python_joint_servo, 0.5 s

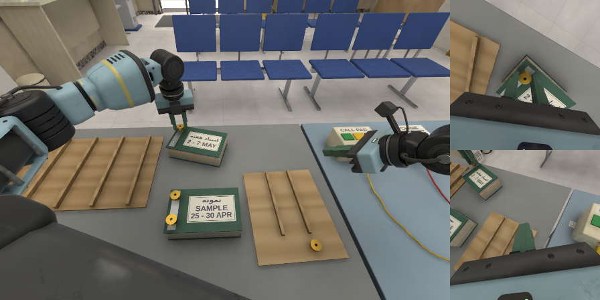R joints 116 52 -97 105 -87 35 -9, 580 -138 142, 39 63 -67, 85 -52 2, 0. L joints 105 40 -77 69 80 -92 61, 618 328 80, -1 1 -100, 55 -84 -1, 25. Torso joints 403. Base. Head 18 48. Camera 190 24 506, 64 20 -74, 31 -95 0
right.servo_j([2.017, 0.902, -1.697, 1.832, -1.526, 0.606, -0.154])
right.gripper.move(0.000)
left.servo_j([1.837, 0.697, -1.351, 1.200, 1.390, -1.605, 1.061])
left.gripper.move(0.025)
torso.move(0.403)
base.move(0.000, 0.000, 0.000)
head.move(0.311, 0.839)

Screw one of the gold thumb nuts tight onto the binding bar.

right.servo_j([2.017, 0.902, -1.697, 1.830, -1.524, 0.606, -0.156])
left.servo_j([1.865, 0.697, -1.401, 1.192, 1.425, -1.583, -0.040])
left.gripper.move(0.020)
